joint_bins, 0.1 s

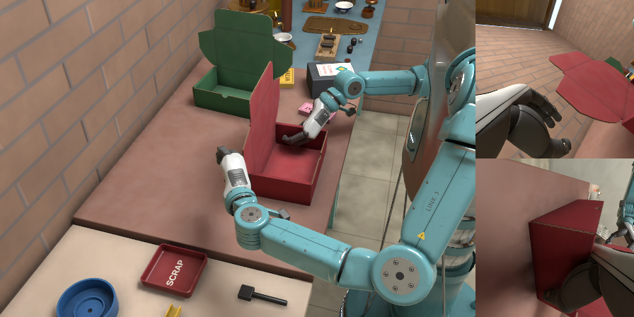R joints 4 23 -27 113 29 -44 -82, 456 -114 29, 78 -7 -62, 0 99 -11, 4, tips 14 37 123, 21 56 124, 3 56 124. L joints 19 39 -19 89 131 -39 -97, 532 191 144, 52 -60 -61, -30 54 -79, 30, tips 15 -25 124, 21 -69 125, 4 -69 125. Torso joints 304. Base. Camera 215 942 849, 28 -72 -64, -95 -32 -5

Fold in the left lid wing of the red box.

128 128 128 128 128 128 128 1 128 128 128 128 128 128 128 128 128 120 119 132 132 132 130 124 79 128 128 128 128 128 128 128 128 128 128 128 128 128
